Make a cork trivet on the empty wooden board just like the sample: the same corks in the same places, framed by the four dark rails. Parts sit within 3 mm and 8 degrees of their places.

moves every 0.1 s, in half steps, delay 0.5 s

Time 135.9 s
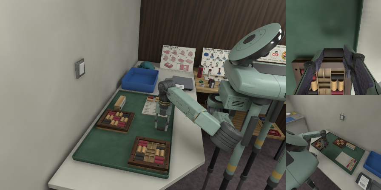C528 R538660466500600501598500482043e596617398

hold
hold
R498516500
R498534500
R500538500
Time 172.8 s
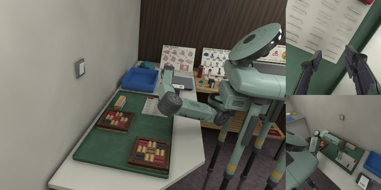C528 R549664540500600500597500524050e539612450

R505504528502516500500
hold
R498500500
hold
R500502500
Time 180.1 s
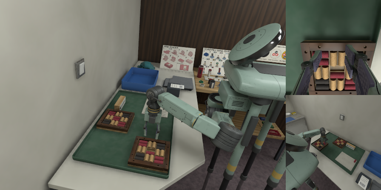C528 R524664458500600500599500483050e591617400

R504500635e406498588
R504500635e404512599
R504500635e413512605
R504502633e431496612
R504500635e444488618
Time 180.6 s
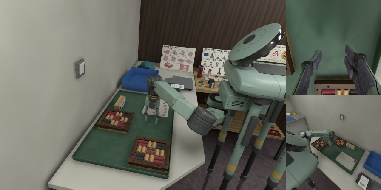C528 R525664494500600499598499482050e567610415

R504500633
R504500633e456512626
R504500635e460528629
R503502631e474520629
R502502622e491508618
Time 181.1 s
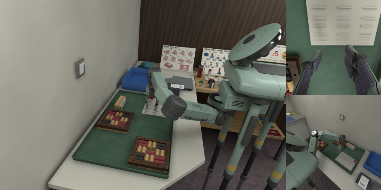C528 R526664530501600500598499482050e544611443

R501502609
R501506585
R500506557
R497504531
hold
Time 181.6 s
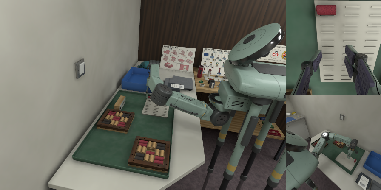C528 R527664566501600499598499482050e533613477

hold
hold
R500516500
R500530500
R498534498
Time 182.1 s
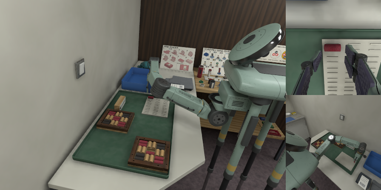C528 R528665586500600500598499482050e534614497

R498528498
R500518500
R500510500500500500489
hold
R500500500
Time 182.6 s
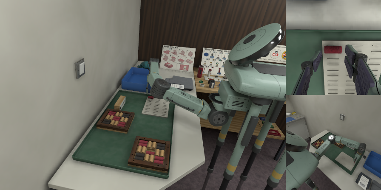C528 R528668586500600500598500482050e533616497

hold
hold
hold
hold
R500484500
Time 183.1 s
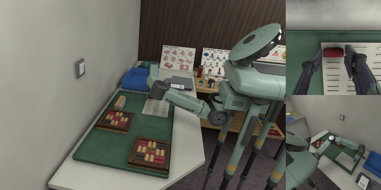C528 R528673586500600500598500482046e532618496

R499466496
R500450480
R498446456
R498458419
R496476387
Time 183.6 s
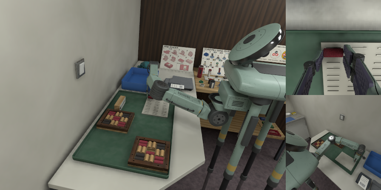C528 R528673586500600500598500482043e532618496

R495492371
R496498365
R497500369
R497502370
R497502369
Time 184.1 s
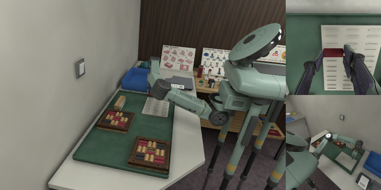C528 R527661574499600501598501482043e533612487

R496502367
R494500367
R495500369
R496500367e575518399
R496502367e593500404
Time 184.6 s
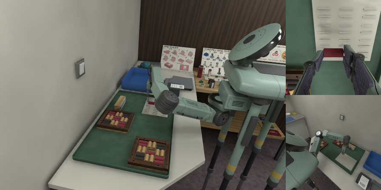C528 R527660538500600501598501482043e538612453

R495502369e593506416
R497502369e599500427
R495500371e601494439
R497500369e600498447
R497500370e598490460
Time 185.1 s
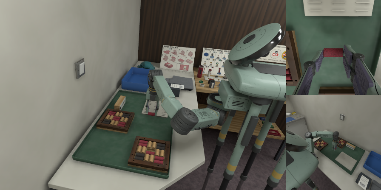C528 R526660503500600501598500482043e555618422

R495502373e588496468
R497502379e571510475
R495504393e560504483
R496508419e548486493
R498510445e532488496
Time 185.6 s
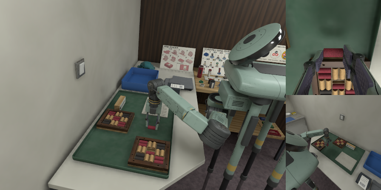C528 R525660467500600501598500482043e582618403

R499508472
hold
hold
hold
hold
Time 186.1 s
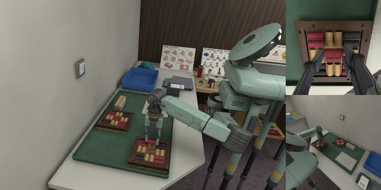C528 R524662440500600501598500482043e601617397

R500516500500498500500
R498530498
R498534498
R500528500
R502520502
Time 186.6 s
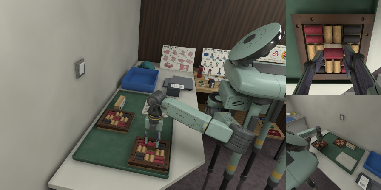C528 R524662437500600500598500482043e603617397

R500514500500500500510
R500506500500500500507
R500502500
hold
hold
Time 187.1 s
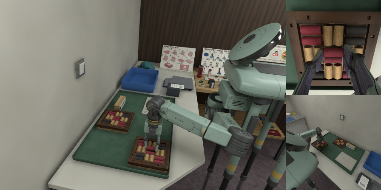C528 R524669437500600500599500483043e603620396

hold
hold
hold
hold
R500486500
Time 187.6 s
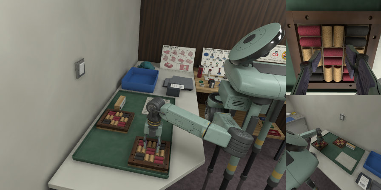C528 R524671437500600500599500483053e603621396

R500470502500500500540
R501450508500500500540
R503434518500500500540
R505424530500500500540
R506422535500500500540
R506430535500500500539
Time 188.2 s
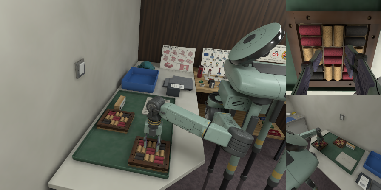C528 R524669437500600500599500483050e603620396

R506446531
R502466524
R502480514
hold
R500498502
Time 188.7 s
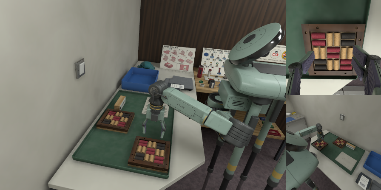C528 R525650444500600500599500483085e601611399

hold
hold
hold
hold
hold
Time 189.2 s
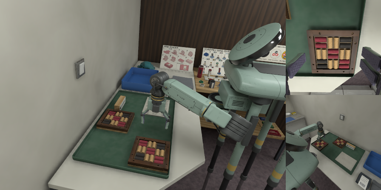C528 R526643448500600500599500483110e599606402

hold
hold
hold
hold
hold
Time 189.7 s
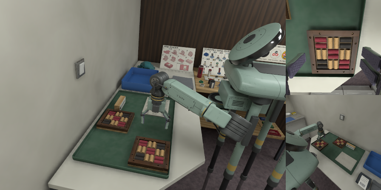C528 R526643448500600500599500483110e599606402

hold
hold
hold
hold
hold
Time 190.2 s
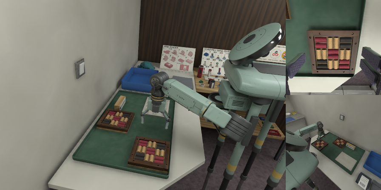C528 R526643448500600500599500483110e599606402

done
